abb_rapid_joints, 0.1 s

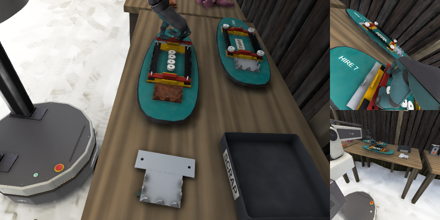R joints -8 83 74 -7 -46 12, 705 92 923, 0 1 -100, 100 -1 0, 18, tips 16 21 105, 17 75 105, 7 32 73, -8 28 67, -17 30 59. Torso joints 693. Base. Camera 684 -661 1338, 3 68 -73, 99 7 10
MoveAbsJ [-8.0,82.7,74.0,-6.8,-46.1,11.9], vmax, fine, tool0;
g_MoveTo 17.5;
Set_thumb [15.8,21.0,105.5];
Set_index [16.6,75.3,104.8];
Set_middle [6.6,31.8,72.5];
Set_ring [-7.9,28.0,67.1];
Set_little [-16.7,29.8,58.5];
Set_torso [693.4];
Set_base [0.0,0.0,0.0];

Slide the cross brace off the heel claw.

MoveAbsJ [-8.0,82.9,74.5,-6.9,-46.4,11.9], vmax, fine, tool0;
g_MoveTo 2.9;
Set_thumb [16.8,29.0,103.3];
Set_index [17.8,67.9,102.2];
Set_middle [6.6,32.0,70.5];
Set_ring [-8.0,28.2,63.7];
Set_little [-16.6,30.8,57.8];
